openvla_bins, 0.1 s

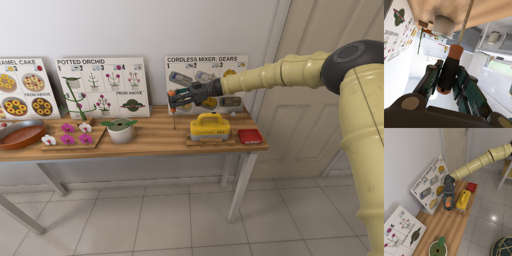R -80 -125 716, -91 30 -28, 40 56 -73, 32. Camera 513, 0 -79 -61

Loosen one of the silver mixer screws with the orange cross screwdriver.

128 129 129 128 128 128 64
